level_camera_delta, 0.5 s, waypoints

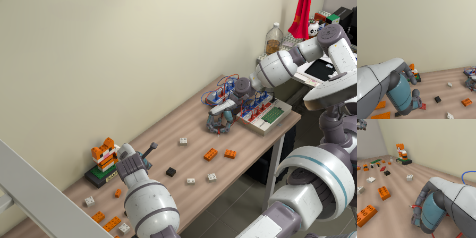R 169 1561 1574, -6 81 -59, -100 0 10, 0, tips 25 43 132, 27 69 135, 9 54 81. L -149 1283 1153, 39 82 43, 74 0 -67, 6, tips 24 -40 133, 26 -77 135, 9 -55 93. Camera 1560, -1 68 73, 100 1 0

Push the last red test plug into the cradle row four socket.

R500495500500500500501t500508497i501493496m500501498 L500500500500500500501t500501500i500500500m500500500
